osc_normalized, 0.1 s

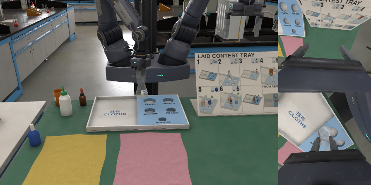R 304 -41 945, 0 -1 -100, -83 56 0, 31. L 437 361 1188, 0 0 -100, 0 100 0, 110. Base. Camera 1477 -69 1404, -91 1 -41, 2 100 -2

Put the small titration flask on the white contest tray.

[-0.035, 0.073, -0.016, 0.001, -0.012, 0.038, 0.49, 0.000, 0.000, 0.000, 0.000, 0.000, 0.000, -1.00, 0.000, 0.000, 0.000]
